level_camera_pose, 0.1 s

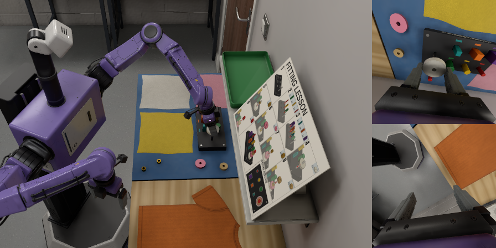R -235 1116 641, -1 100 0, 92 1 -38, 94. L 143 1256 1081, 28 96 1, -5 0 100, 55. Base. Camera 1367, 1 75 66, 100 -2 0
R441779410499600500592501462094 L536814520528596501495500600055 B500500500

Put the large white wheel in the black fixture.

L536816520528596501495500600045
